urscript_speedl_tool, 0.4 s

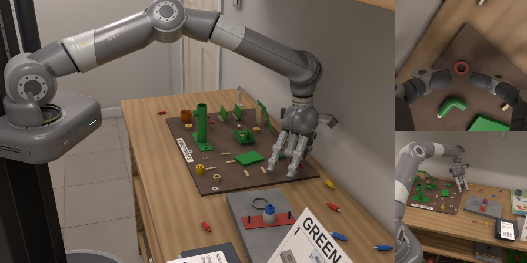R 304 641 1065, 6 100 -4, -63 0 -78, 24, tips 0 -25 158, 30 123 158, 0 22 160, -30 125 157. Camera 675, 0 46 89, 100 0 0

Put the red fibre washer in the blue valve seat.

speedl(in_tool([0.000, 0.002, 0.044, -0.01, -0.02, 0.00]), a=5)
rq_move(230)
set_thumb([0.000, 0.013, 0.000])
set_index([0.000, 0.000, 0.000])
set_middle([0.000, -0.011, 0.000])
set_ring([0.000, 0.000, 0.000])
